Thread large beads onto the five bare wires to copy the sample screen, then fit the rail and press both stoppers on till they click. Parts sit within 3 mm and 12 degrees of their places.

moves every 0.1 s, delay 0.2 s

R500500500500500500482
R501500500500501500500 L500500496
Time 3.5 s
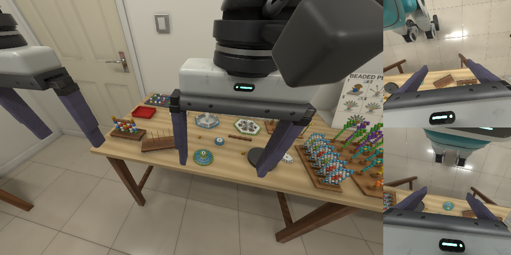C540 R508553283500600500402500518128e581503273 L429552299500600500402500518128e374493248 E510540

R503500501500503500500 L501500489
R507501502500507500500 L501500482
R511501503500512500500 L501500477
R513501504500515500500 L502500475
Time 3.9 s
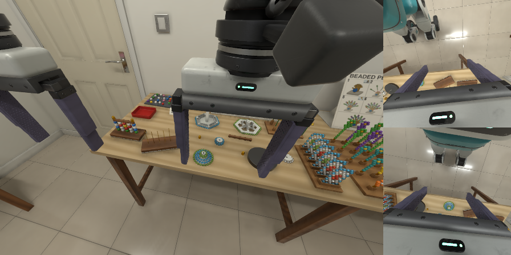C540 R509554284500600500402500521119e582503273 L429552296500600500402500518128e374493247 E510540

R515501505500517500500 L502500474
R516502505500518500500 L501500473
R516502505500518500500 L501500473
R516501506500518499500 L502500474
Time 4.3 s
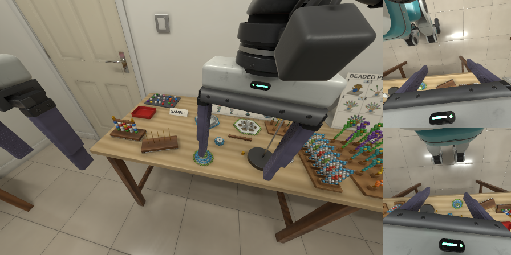C540 R516554286500600500410499544110e587503270 L430552285500600501402500518128e370497241 E510540

R516501506500518499500 L502500474
R516502505500518500500e513498490 L501500478
R516502505500518500500e513498489 L501500484
R516502505500518500500 L501500491
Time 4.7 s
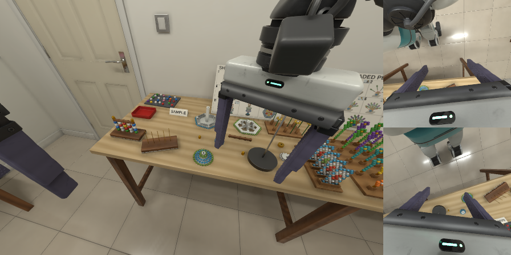C540 R523555288500600500426500568110e592503267 L430552273500600501402500518128e367502237 E510540

R516501505500517500500
R516501505500517500500
R516502505500518500500
R516502505500518500500
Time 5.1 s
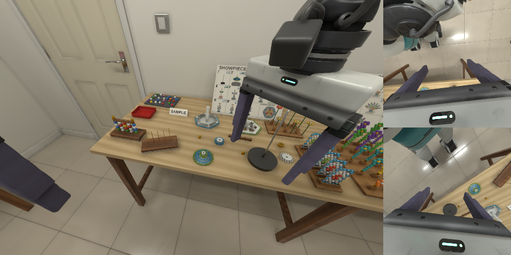C540 R530555290500600500448500585110e598503263 L431552270500600500402500518128e366503235 E510540

R516502506500518499500
R516501506500518499500
R516501505500518500500
R516502505500518500500e509499490
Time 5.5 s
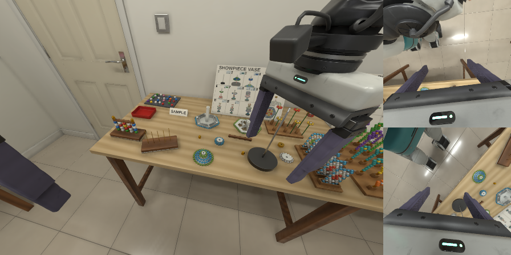C540 R537556293500600500474500597110e602504259 L430552270500600500402500518128e366503236 E510540

R516502505500517500500
R516501505500517500500
R516501505500517500500
R513501505500515500500
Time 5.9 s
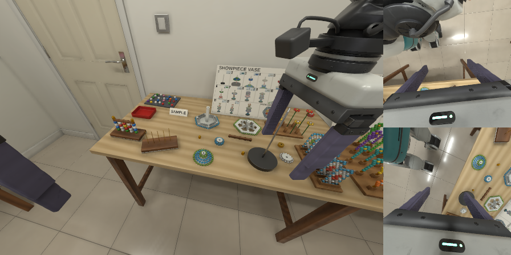C540 R545557295500600500501500600110e606504255 L431552270500600500402500518128e366503236 E510540

R510501504500512499500
R508501502500509499500
R505501501500506500500
R503500501
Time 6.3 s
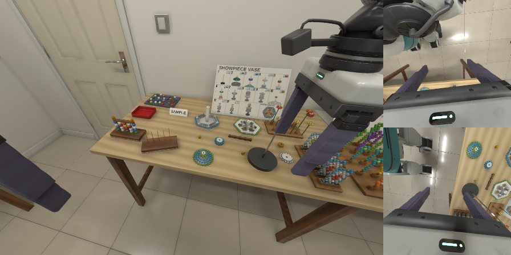C540 R550558297500600500523500597110e609505253 L431552270500600500402500518128e366503236 E510540

R501500501
hold
hold
B500500501
B500500507
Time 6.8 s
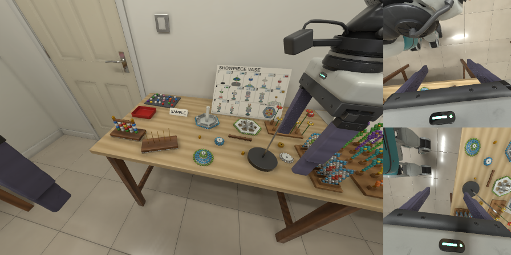C540 R551558297500600500526500596110e610505252 L431552270500600500402500518128e366503236 E510540

B500500517
B500500528
R499500500 L499500499 B500500539
B500500549
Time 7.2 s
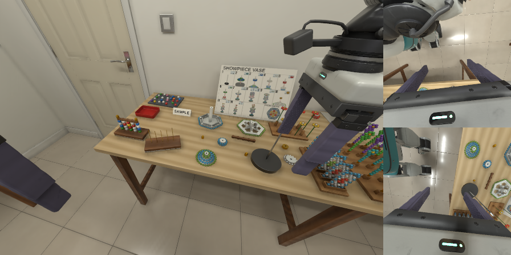C540 R551558297500600500526500596110e610505251 L430552270500600500402500518128e366503237 E510540

B500500557
B500500564
R499500501 B500500570
L499500500 B500500573
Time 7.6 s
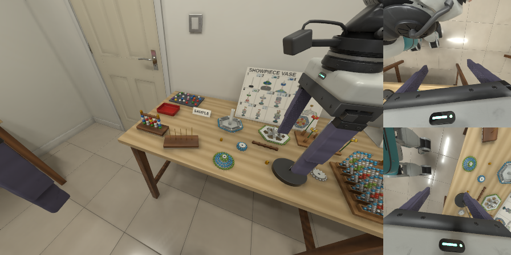C540 R551558297500600500526500596110e610505249 L430552269500600500402500518128e367503239 E510540

B500500575
B500500576
B500500575
B500500571
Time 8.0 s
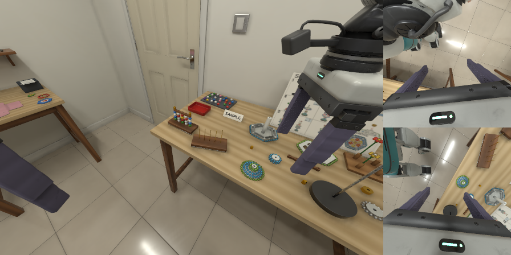C540 R551558297500600500526500596110e610505249 L430552269500600500402500518128e366504239 E510540

B500500566
B500500560
B500500552
B500500543
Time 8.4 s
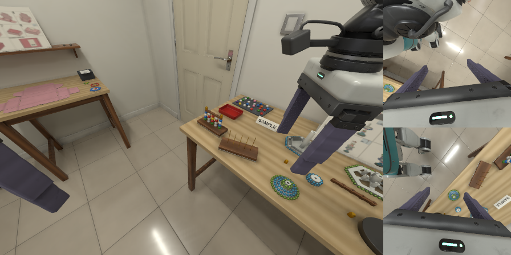C540 R551558297500600500526500596110e610505250 L430552269500600500402500518128e366504238 E510540

R501500499 L501500500 B500500533
B500500523
B500500511
R501500500 B502500505
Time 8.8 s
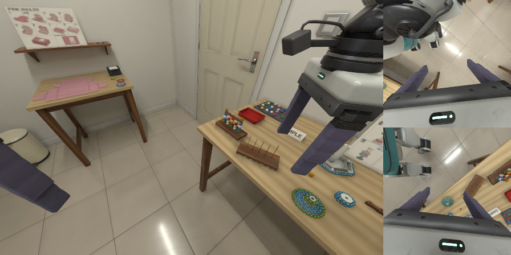C540 R551558297500600500526500596110e610505251 L430552270500600500402500518128e366503237 E510540

B508500508
B516500516
L500501502 B524501524
B532501532
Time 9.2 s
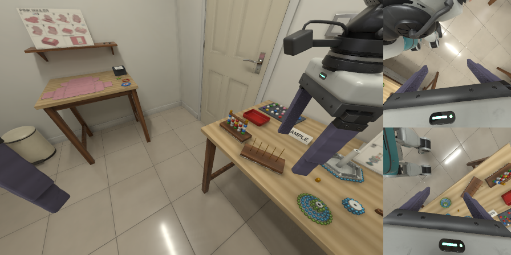C540 R551558297500600500526500596110e610505251 L430552270500600500402500518128e366503236 E510540

R499500501 B538501540
B544502547
L499500500 B550503552
B556503557
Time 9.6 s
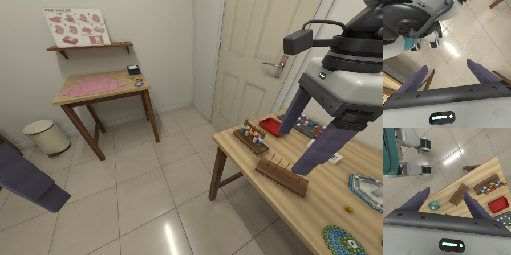C540 R551558297500600500526500596110e610505248 L430552270500600500402500518128e366503236 E510540

B560503562
B563504566
B565504569
B567504570
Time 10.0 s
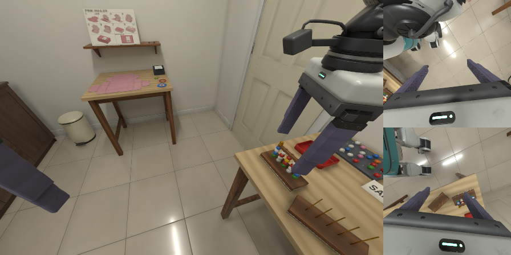C540 R551558297500600500526500596110e609505246 L430552269500600500402500518128e365503235 E510540

L500500500 B569505571
B569505571
R499500501 B567504571
R499500500 B565504569
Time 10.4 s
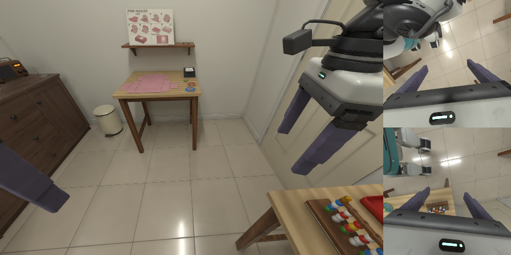C540 R551558297500600500526500596110e610505245 L430552269500600500402500518128e365503235 E510540

B563504566
B560504562
B555503557
B550502552
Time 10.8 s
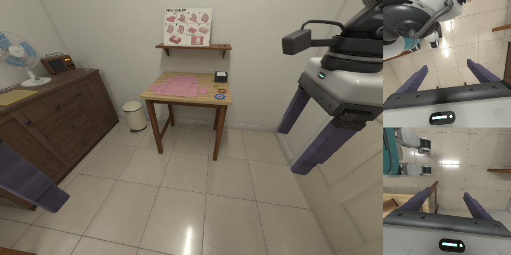C540 R551558297500600500526500596110e609505246 L430552269500600500402500518128e366503235 E510540

B544502546
B538501540
B531501532
B524501525
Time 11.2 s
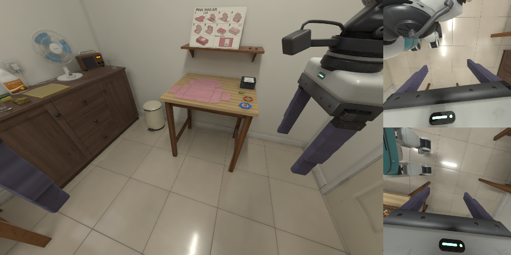C540 R551558297500600499526501596110e609505248 L430552269500600500402500518128e366503235 E510540

B516500517
R501499498 L500500500 B508500509
B503500500
B505500491
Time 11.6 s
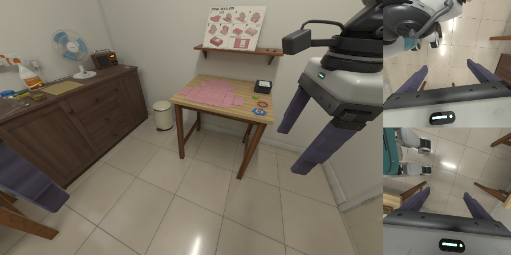C541 R551558297500600499526501596110e609505251 L430552269500600500402500518128e366503235 E510540

B511499482
B517499474
B522499466
L501500501 B527499457
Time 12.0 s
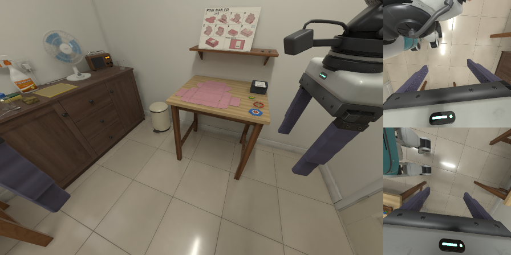C540 R551558297500600500526500596110e609505252 L430552270500600500402500518128e365503233 E510540

L501500501 B531499449
R501501501 B535499443
R501501500500501500500 B539498437
B542497432
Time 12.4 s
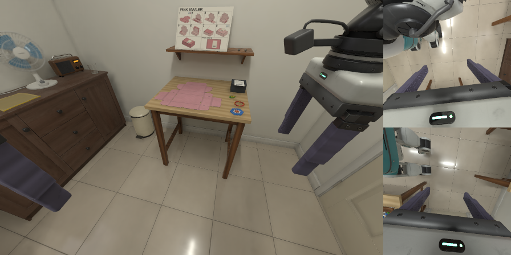C540 R551558297500600500526500596110e608505253 L431552270500600500402500518128e365503231 E510540

B544497428
R501500500 B546497425
B548497423
B549496421
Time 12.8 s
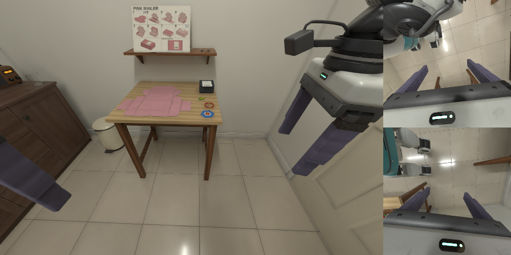C540 R551558297500600500527500596110e608505253 L431552270500600500402500518128e365503229 E510540

B548496421
L501500500 B547496422
B546497425
B545497428
